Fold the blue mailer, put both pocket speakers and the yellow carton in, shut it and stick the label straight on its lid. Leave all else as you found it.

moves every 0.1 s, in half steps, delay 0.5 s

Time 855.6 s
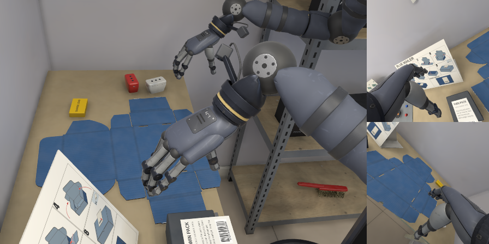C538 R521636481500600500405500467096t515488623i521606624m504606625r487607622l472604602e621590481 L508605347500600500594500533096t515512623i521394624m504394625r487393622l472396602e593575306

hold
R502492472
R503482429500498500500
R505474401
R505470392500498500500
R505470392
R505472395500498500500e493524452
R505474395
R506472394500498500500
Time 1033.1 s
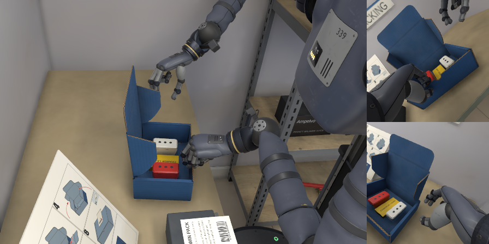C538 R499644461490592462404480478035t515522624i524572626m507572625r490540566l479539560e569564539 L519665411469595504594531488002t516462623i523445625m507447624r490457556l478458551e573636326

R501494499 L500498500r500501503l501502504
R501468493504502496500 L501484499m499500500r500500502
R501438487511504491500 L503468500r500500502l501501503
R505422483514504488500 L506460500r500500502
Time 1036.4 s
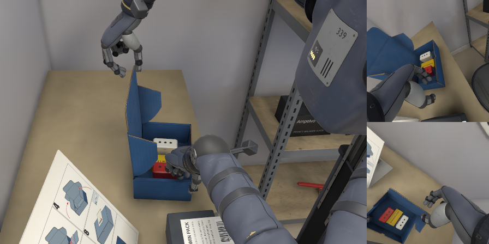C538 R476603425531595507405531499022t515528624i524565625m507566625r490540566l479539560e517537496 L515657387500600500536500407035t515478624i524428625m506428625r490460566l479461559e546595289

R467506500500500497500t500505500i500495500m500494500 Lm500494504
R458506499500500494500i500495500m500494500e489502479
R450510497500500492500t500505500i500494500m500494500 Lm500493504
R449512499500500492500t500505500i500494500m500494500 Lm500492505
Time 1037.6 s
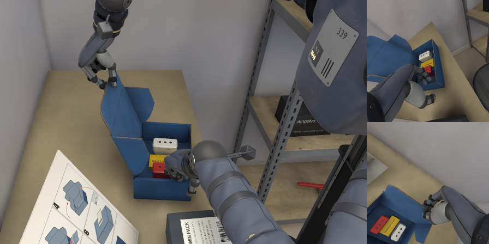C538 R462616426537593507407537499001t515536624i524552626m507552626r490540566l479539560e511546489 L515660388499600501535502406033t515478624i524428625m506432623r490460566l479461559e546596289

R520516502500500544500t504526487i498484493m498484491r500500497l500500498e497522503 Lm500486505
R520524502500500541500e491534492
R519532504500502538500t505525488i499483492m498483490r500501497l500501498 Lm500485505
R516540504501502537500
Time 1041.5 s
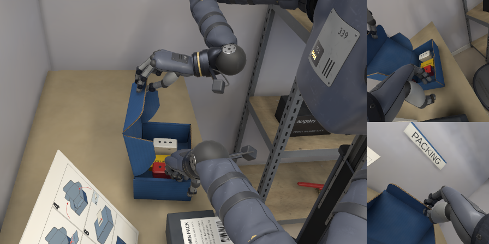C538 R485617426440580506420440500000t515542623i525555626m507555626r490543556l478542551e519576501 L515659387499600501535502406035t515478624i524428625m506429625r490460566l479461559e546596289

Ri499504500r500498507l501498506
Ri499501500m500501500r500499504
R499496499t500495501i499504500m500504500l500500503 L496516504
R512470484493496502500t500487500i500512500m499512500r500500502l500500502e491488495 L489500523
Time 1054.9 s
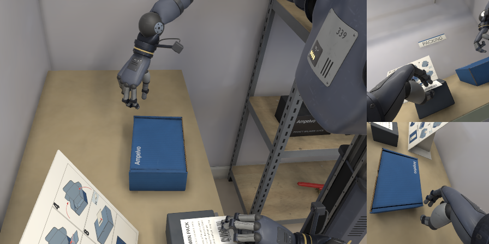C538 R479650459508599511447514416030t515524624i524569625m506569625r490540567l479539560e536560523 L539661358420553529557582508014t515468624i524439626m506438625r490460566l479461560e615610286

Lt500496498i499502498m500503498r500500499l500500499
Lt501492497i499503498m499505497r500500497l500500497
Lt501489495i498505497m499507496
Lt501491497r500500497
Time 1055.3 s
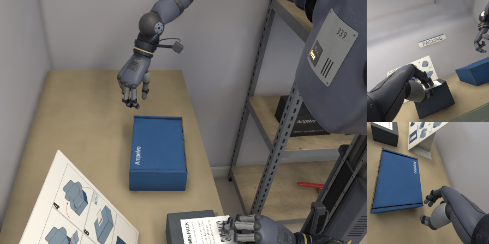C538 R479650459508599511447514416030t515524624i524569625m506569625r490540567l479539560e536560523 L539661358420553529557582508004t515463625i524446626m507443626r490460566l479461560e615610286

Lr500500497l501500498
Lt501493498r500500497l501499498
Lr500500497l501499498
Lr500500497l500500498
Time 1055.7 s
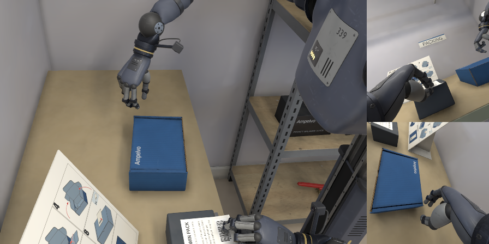C538 R479650460508599511447514416030t515524624i524569625m506569625r490540567l479539560e536560523 L539661358420552529557582508000t515461624i524447625m506443625r490460565l479461558e615610286

L501500499
L499488499r500499497l500500498
L499474499
L497464497t500495498m500503499l500499498
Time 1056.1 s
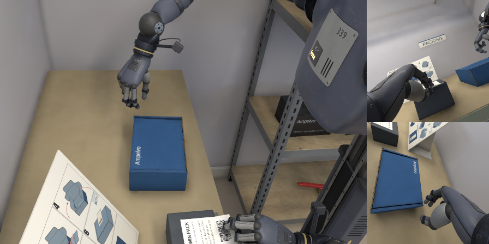C538 R479650460508599511447514416030t515524624i524569625m506569625r490540567l479539560e536560523 L539661358420552529557582508000t515460623i523448625m506443625r490460561l479460556e615610286

L496460499m500501500r499499499
L491456497t500496499
L486454498i500503499r499499499l500499499
L481450496t500496499r500498499
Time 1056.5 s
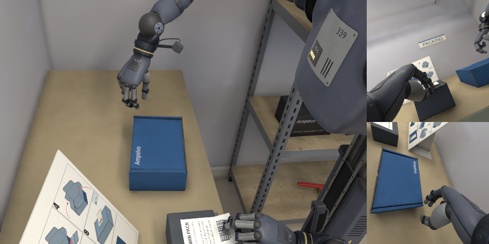C538 R479650460508599511447514416030t515524624i524569625m506569625r490540567l479539560e536560523 L538659358420553529557582508000t515459623i523448625m506446624r491460558l479460553e615610286

L479450496
L480458498e485486486
L482466502e487492491
L481474515501500501500e492508503
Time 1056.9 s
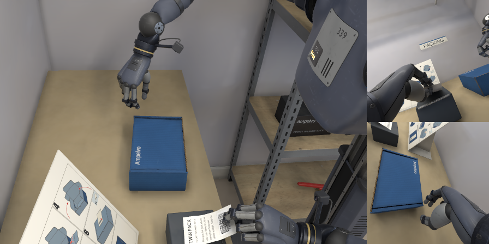C538 R479650459508599511447514416030t515524624i524569625m506569625r490540567l479539560e535560523 L537650358420553529557582508000t515460623i523449625m506446624r490459557l478459552e615605282

L478480532501502501500
L474484557
L469486577500502500500
L463488592500504500500
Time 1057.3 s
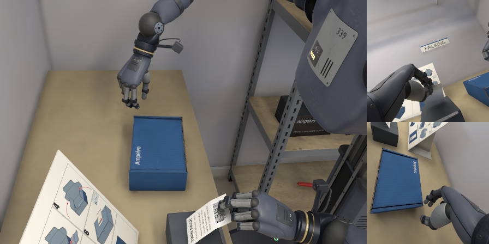C538 R479650459508599511447514416030t515524624i524569625m506569625r490540567l479539560e536560523 L533641357420553529557582508000t515460624i524449625m506446624r490457556l478458551e613601279

L459488599t500494498i499504499m500503499
L460490602500504500500t500493498i499505499
L461494600t500492497i499505498m500504499e471572593
L463498592500504500500i498505498
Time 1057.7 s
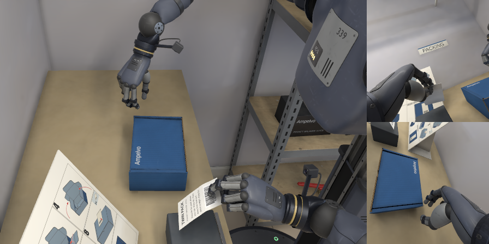C538 R479650459508599511447514416030t515524624i524569625m506569625r490540567l479539560e536560523 L527637366420552530557582508000t515460624i524449625m506446624r490457556l478458551e612607282

L465500582t500491497i498505498
L467502576500504500500
L469502575500504500500t501491497
L470504573
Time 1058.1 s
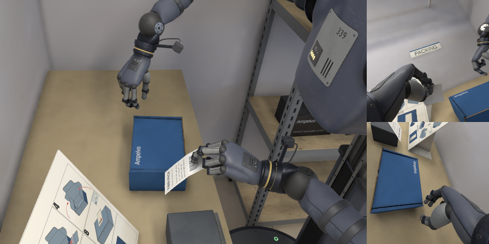C538 R479650459508599511447514416030t515524624i524569625m506569625r490540567l479539560e536560523 L519635387421552532557582507000t515460624i524449625m506446625r490457556l478458551e610625300

L470506573500504500500t501493498
L470508573t501494498i500504498m500503499
L468508572500502500500
L470510570500504500500t501492497
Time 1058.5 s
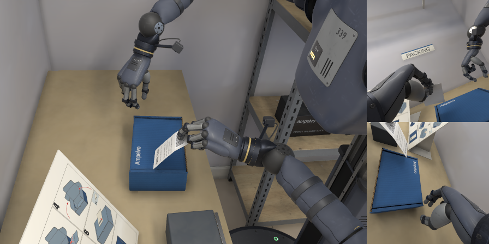C538 R479650459508599511447514416030t515524624i524569625m506569625r490540567l479539560e536560523 L511634405421552533557582506000t515459624i523449625m506447625r490457556l478458551e603635318

L474510566t500491497i498505498m499504498e461504554
L483506542
Lt500493498
Lt501494499i499504499m500503499
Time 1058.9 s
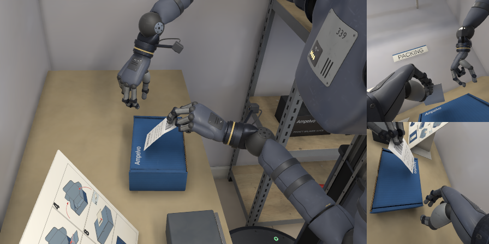C538 R479650460508599511447514416030t515524624i524569625m506569625r490540567l479539560e536560523 L504636421422552535557582505000t515460624i524449625m507447625r490457556l478458551e597640334

Lm500502499
L501500499t501494498
hold
L500508500504496498500
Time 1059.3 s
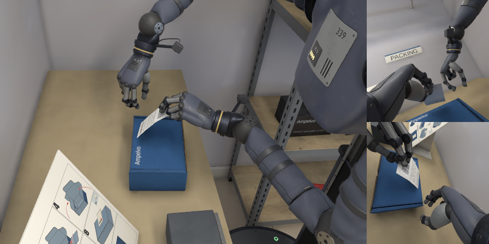C538 R478650460508599511447514416030t515524624i524569625m506569625r490540567l479539560e536561523 L499638433423552536557582503000t515459624i523449625m506447625r490457556l478458551e589641345

L501520501511488500500
L506528503513486501500
L509532503510490501500
R505502483 L513532501
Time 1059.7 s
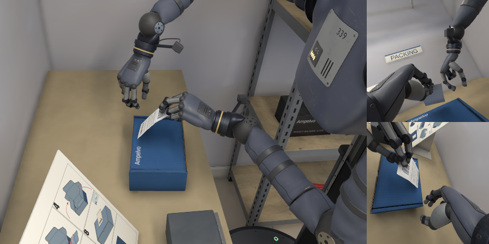C538 R479650459508599511447514416030t515524624i524569625m506569625r490540567l479539560e536561523 L499638432423552536557582504000t515459624i523449626m506446625r490457556l478458551e589641345

R514506456 L521532501
R521508440501498501500e471490476 L525534499
R522510438 L521534498
R518512446 L514534500
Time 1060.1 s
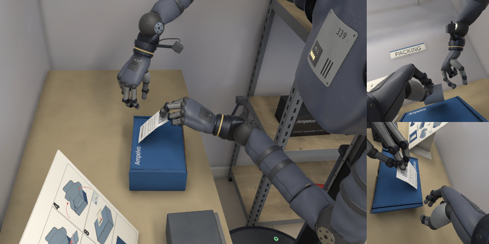C538 R479650460508599511447514416030t515524624i524569625m506569625r490540567l479539560e536561523 L500642433420550534556582513000t515460624i523449625m506446625r490457556l478458551e590641348

R517516456 L510534501
R514518464 L506526503
R513520468 L501512501
R512522476
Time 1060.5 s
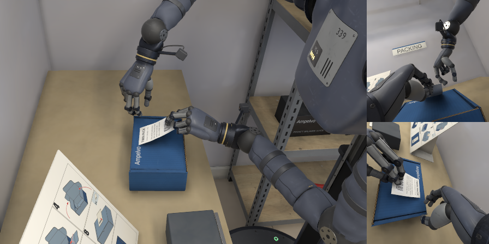C538 R482652450507599512448514416030t515524624i524569625m506569625r490540567l479539560e532560520 L504649433420549534556581515000t515460624i523449625m506446625r490457556l478458551e592641348

R511526483
R510522490
hold
R510510501i501503501
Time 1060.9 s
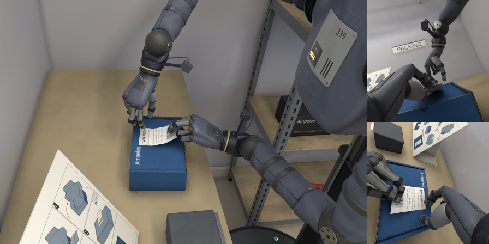C538 R485655441507599512448514416030t515524624i524569625m506569625r490540567l479539560e527561515 L506655433420549534556582515000t515460624i523449625m506446625r490457556l478458551e592641348

R517510502i501504501m501502501
R521510504
R526510505i501505501
R526512505i501505502m500502502
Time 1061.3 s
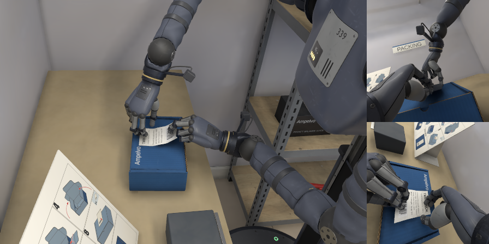C538 R487659438507599512448514416028t515524624i523566624m506568624r490540567l479539560e525564513 L506655433420549534556581515000t515460624i523449625m506447625r490457556l478458551e592641348

R526512505m500502502
R523514505m500502502
Rm500502501
L500500500
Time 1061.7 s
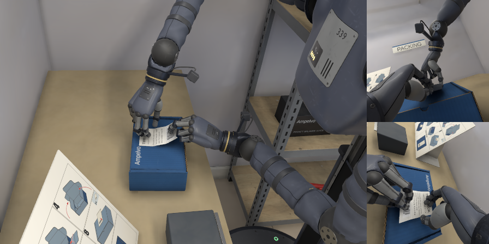C538 R489659437506599511448513416029t515524624i523567625m507568624r490540567l479539560e526565514 L506655433420549534556581515000t515460624i523449625m506447625r490457556l478458551e592641348

R513516504i502503500
Ri503502500
Rm500501500 Lt500497499i500502499m500501499
Lt501500500i500501500m500499500
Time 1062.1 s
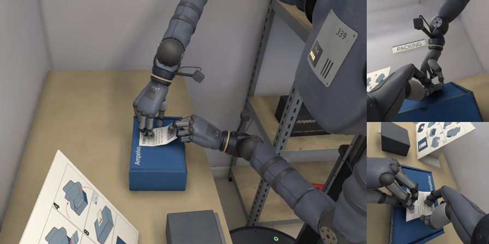C538 R492658438506599511447512416031t515524624i523570626m506570626r490540567l479539560e528566516 L506655433420549534556581515000t515460624i523449625m506447625r490457556l478458551e592641348

Lt500501500i500498500m500498500
Lt500503500i500497500m500497500
Ri501501501 Lt500503500i501493501m500496500
Lt501506499i500490500m500494500r500501502l500501501
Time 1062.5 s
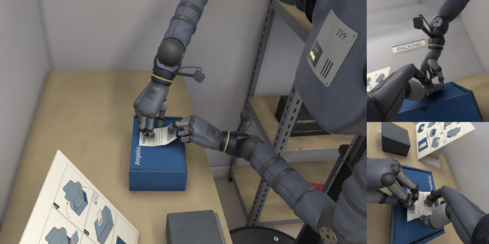C538 R492658438506599510447512416031t515524624i524570625m506570626r490540567l479539560e528566516 L506656433420549534556581515000t515460624i523449625m506447625r490457556l478458551e592641348

Rm501501500 Lt501505500i500493500r500502504l500500503
Ri501501501 Lt502504499r500501503l500501503
Lm500498501r500501506l501503504
Lr500501505l501502505
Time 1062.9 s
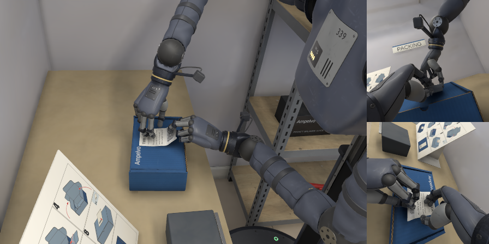C538 R492659438506599510447512416031t515524624i524570625m506570625r490540567l479539560e528566516 L506656433420549534556581515003t514464625i524447625m506445625r490457556l478458551e592641348

Ll500500503
L507500501r500500502l500499503
Ri500501501m499500500 L510500501t503498500r500500502l500500502
L513498501t503497500
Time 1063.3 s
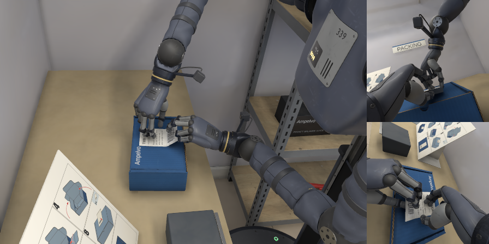C538 R493659437506599510447512416031t515524624i524570625m507570625r490540567l479539560e528566516 L506655433420549534556581515017t514471624i524439626m506439625r490459560l478459554e592641348

L517498502t503496500
L520498502t503496500
Ri501504501 L523498502
Ri500506501 L526498502t503496500e513498495
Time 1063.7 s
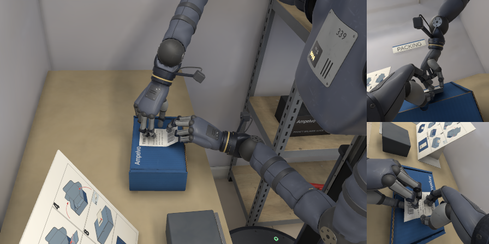C538 R493659437506599510447512416031t515524624i524569626m507570625r490540567l479539560e528566516 L506656433420549534556581515018t514472624i524439626m506439626r490460564l478460558e592641348

Ri500508501 L524498503t503496499e510498495
Ri500509501
Ri500510501m501502501 L504502498t499499500
Rm501502501
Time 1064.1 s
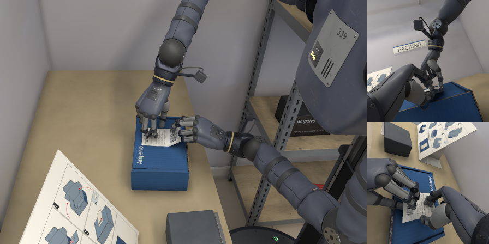C538 R494659437507599510448512416028t515524624i524565625m506569625r490540567l479539560e528566516 L509656433419549533556582515017t514471625i524439626m506439626r490460566l478461560e594641348

Ri501509502m501502502
Ri501509502m500502502
Ri501510502
Rm500502502 L496502499
